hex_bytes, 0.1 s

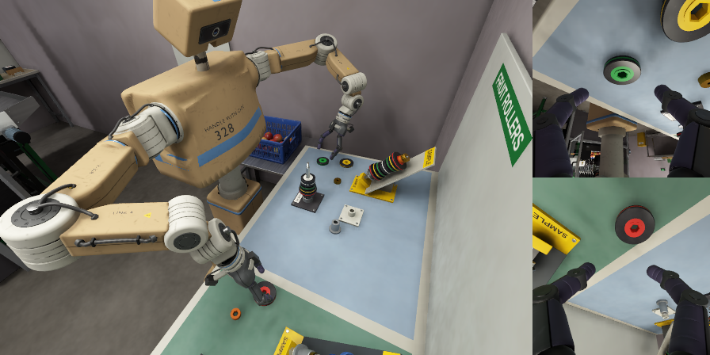R -72 599 293, 33 94 9, -26 0 97, 61, tips 0 -39 146, 0 38 147. L 198 649 909, -46 87 -21, 42 0 -91, 78, tips 0 48 146, 0 -47 147. Base. Camera 704, -7 65 76, 99 11 0

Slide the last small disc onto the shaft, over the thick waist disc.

80080080080080080083B80080080080080080080C8068358008008006428007E37FE800824800800800800
